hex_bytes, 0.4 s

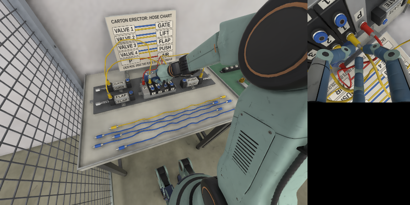R -3 437 515, -59 66 46, -54 -75 38, 18, tips 0 -15 147, 15 9 147, -15 9 147. Base. Head -17 53. Camera 553, 0 80 60, 100 0 0

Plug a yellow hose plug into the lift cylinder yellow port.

7FA80F4038138057D9E4E80080080080080080080F7F4808800800800800800
